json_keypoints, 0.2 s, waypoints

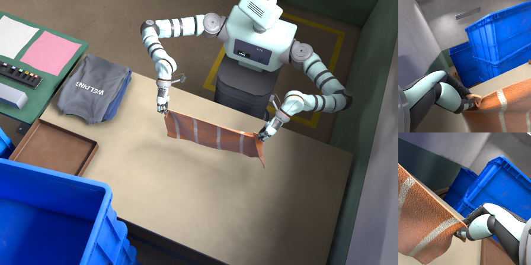R 582 -250 1117, 14 19 -97, 99 2 15, 0, tips 12 34 105, 19 42 105, 2 40 104. L 575 177 1194, 18 -45 -88, -98 -8 -16, 1, tips 10 -27 105, 18 -40 105, 3 -42 106. Base. Camera 1419 178 2671, -45 -14 -88, -38 92 5
{"right": {"points": [564.4, -272.4, 1233.9, 571.8, -250.2, 1115.8, 591.6, -249.7, 1118.8], "thumb": [12.3, 34.3, 104.8], "index": [18.6, 41.8, 105.4], "middle": [2.0, 39.5, 104.1]}, "left": {"points": [553.8, 231.1, 1299.1, 564.3, 176.6, 1192.2, 585.4, 178.3, 1195.5], "thumb": [10.5, -26.7, 104.6], "index": [17.7, -39.7, 104.7], "middle": [3.3, -41.7, 106.3]}, "base": [0.0, 0.0, 0.000]}

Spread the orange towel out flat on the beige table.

{"right": {"points": [561.6, -275.4, 1254.7, 571.0, -258.3, 1135.9, 590.7, -258.3, 1139.2], "thumb": [16.7, 65.5, 87.8], "index": [15.0, 20.5, 94.3], "middle": [4.6, 31.8, 99.3]}, "left": {"points": [555.2, 229.2, 1284.3, 565.9, 172.6, 1178.5, 585.8, 174.3, 1181.5], "thumb": [16.4, -58.5, 90.3], "index": [15.0, -20.4, 93.6], "middle": [4.8, -30.2, 99.3]}, "base": [0.0, 0.2, 0.000]}
